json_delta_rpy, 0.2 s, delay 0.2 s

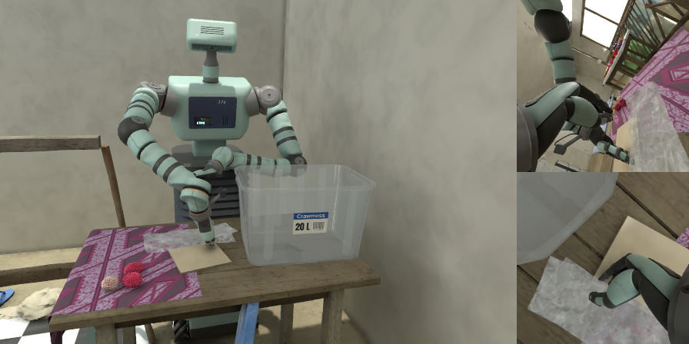R 493 -61 634, -80 18 -57, 59 6 -81, 12, tips 13 22 104, 13 57 105, 6 36 62. L 391 -100 739, 53 -24 -81, -43 75 -50, 0, tips 12 -35 104, 18 -43 105, 4 -42 105. Camera 1529 -192 1109, -93 26 -24, 26 97 2

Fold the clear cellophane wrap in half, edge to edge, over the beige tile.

{"right": {"grip": 0.07, "thumb": {"thumb_x": 0.0, "thumb_y": 0.3, "thumb_z": -0.1}, "index": {"index_x": 0.1, "index_y": 0.5, "index_z": -0.2}, "middle": {"middle_x": -0.2, "middle_y": 0.0, "middle_z": 0.1}}}
